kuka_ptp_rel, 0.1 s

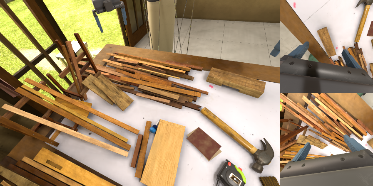R joints 17 105 -40 129 87 -63 32, 471 -573 334, 0 0 -100, 0 100 0, 110. L joints 75 15 -83 69 -105 87 -126, 922 -41 277, 0 0 -100, 0 -100 0, 110. Torso joints 864. Camera 1127 -655 623, -60 13 -79, 37 92 -13

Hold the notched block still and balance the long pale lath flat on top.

R: PTP_REL {A1 -0.35, A2 -0.98, A3 0.73, A4 -1.08, A5 -0.36, A6 -1.14, A7 -1.36}
R: GRIP(70.0)
L: PTP_REL {A1 -0.12, A2 -0.07, A3 0.09, A4 -0.35, A5 0.23, A6 0.08, A7 0.19}
